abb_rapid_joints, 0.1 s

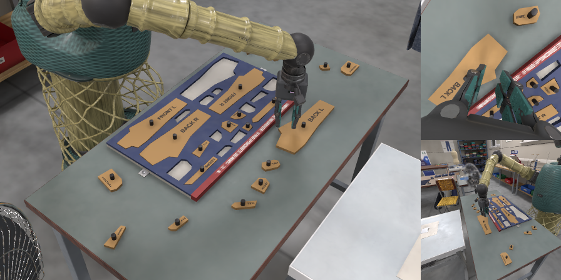R joints 123 22 47 91 -56 -65 113, 807 -73 54, -1 -1 -100, -89 -45 1, 32. Torso joints 490. Base. Camera 1215 -1046 996, -40 58 -71, 83 56 -1
MoveAbsJ [122.6,21.7,47.4,90.6,-56.5,-65.1,112.9], vmax, fine, tool0;
g_MoveTo 31.9;
Set_torso [490.0];
Set_base [0.0,0.0,0.0];

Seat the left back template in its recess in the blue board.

MoveAbsJ [119.9,18.3,48.5,84.6,-55.9,-65.8,111.6], vmax, fine, tool0;
